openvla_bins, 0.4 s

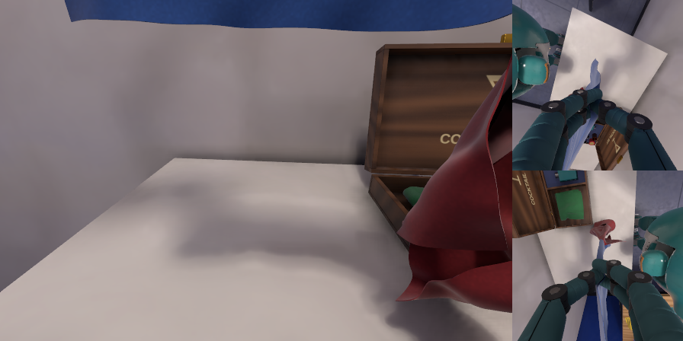R 167 -320 5, -7 88 47, -16 46 -88, 0, tips 0 0 144, 12 1 146, -12 6 147. L -85 -334 32, 5 89 45, -21 -44 88, 0, tips 0 -2 143, 12 -2 145, -12 -5 148. Base. Head 6 22. Camera 213, 0 -93 -37

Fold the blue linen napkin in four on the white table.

153 133 118 128 128 128 0 128 128 128 128 128 128 128 128 128 153 133 118 128 128 128 0 128 128 128 128 128 128 128 128 128 128 128 128 128 128
